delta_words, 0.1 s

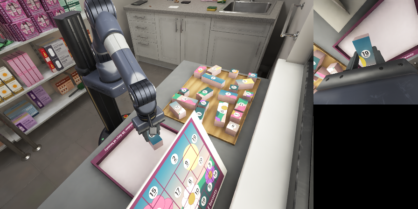R -75 548 393, 1 100 1, -85 1 -53, 42. Base. Camera 653, -7 69 72, 99 10 0

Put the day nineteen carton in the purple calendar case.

R left 31 down 2 near 55 tipnear 1 ccw 8 close 10 B500500500
